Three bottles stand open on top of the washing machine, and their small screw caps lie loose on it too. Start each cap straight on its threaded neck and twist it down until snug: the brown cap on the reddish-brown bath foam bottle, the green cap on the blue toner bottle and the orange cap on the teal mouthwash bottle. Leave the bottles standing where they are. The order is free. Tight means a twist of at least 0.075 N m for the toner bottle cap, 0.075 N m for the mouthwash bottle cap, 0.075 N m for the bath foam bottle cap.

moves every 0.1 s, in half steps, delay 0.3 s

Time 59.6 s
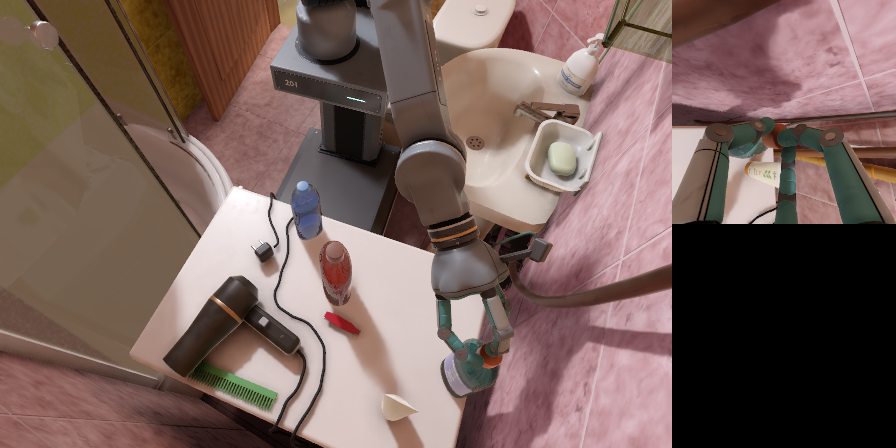C561 R549631273532549419428457445014t500479645i500501635m484516646e512564392

R496498499500454500500t500495501i519511508m493499500
R496502499500442500500i511506504
R493506499501434501500i506504502
R493504499501430501500
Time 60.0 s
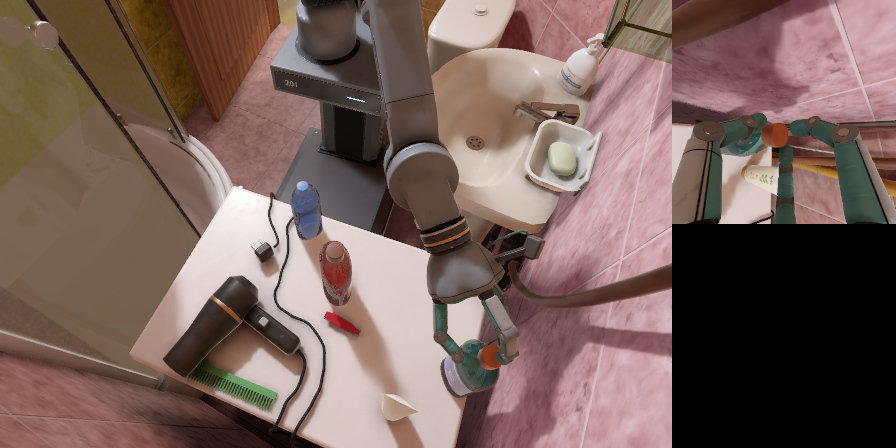C561 R549631273541549423435456437039t500468646i518510643m475517646e510565391

R493504499501428501500i502501501
R493504499500434500500
R492506500500442500500
R493506502500460500500i501500500
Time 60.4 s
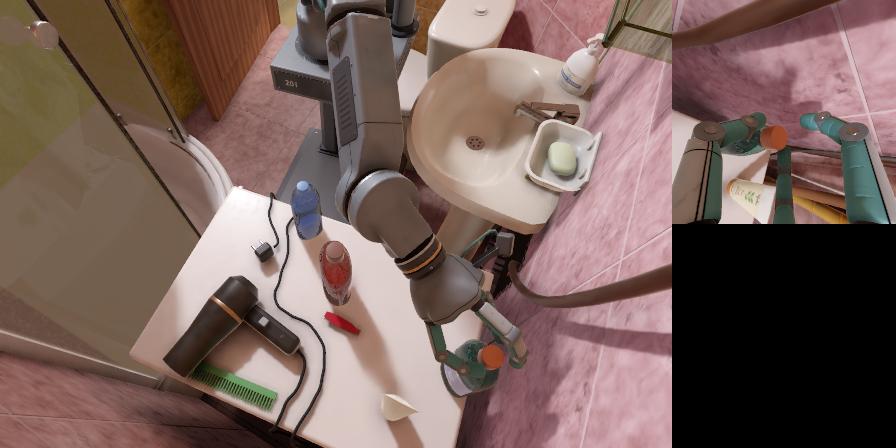C561 R550631273565550442461456419046t500469646i525515646m473516646e502572384

R496504504
hold
hold
hold
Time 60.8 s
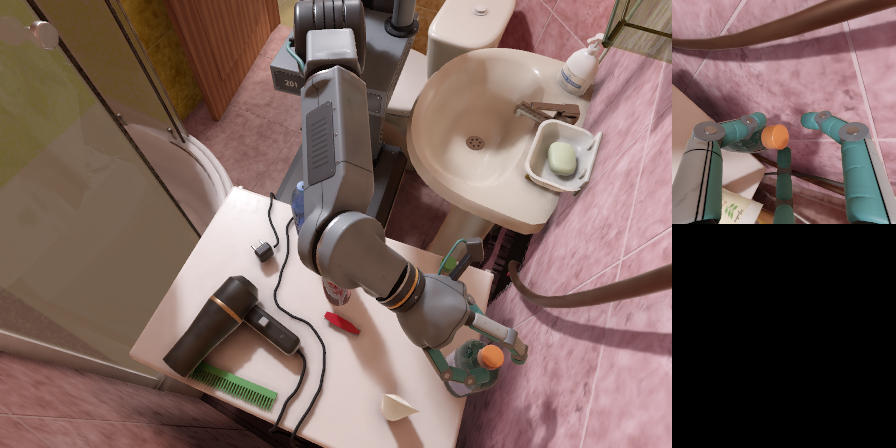C561 R549631273578550462485456411046t500469646i526515646m473516646e497592375

hold
R499502499t500504500i496498500m504498500
R498504496
Rt500504500m504498500
